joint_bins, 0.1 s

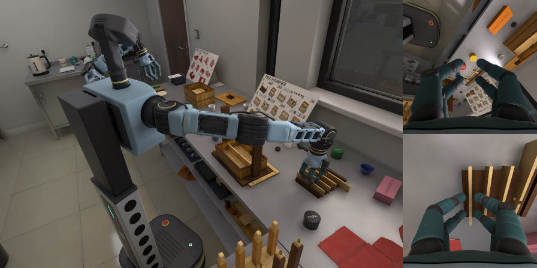R joints 87 71 -113 50 106 -70 -3, 441 -623 61, 0 1 -100, 94 -34 0, 13, tips 19 -14 131, 19 15 131, -19 14 131, -19 -14 131. L joints 89 79 -58 119 -75 100 61, 411 296 344, 23 -18 -96, 93 32 16, 22, tips 19 19 131, 19 -19 131, -19 -19 131, -19 19 131. Torso joints 726. Base. Camera -326 -795 753, 59 60 -54, 67 -73 -9

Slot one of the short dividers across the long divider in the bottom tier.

124 126 129 124 131 130 126 30 128 128 128 128 128 128 128 128 128 128 128 128 128 128 128 128 128 128 128 50 128 128 128 128 128 128 128 128 128 128 128 128 128 128 128 128
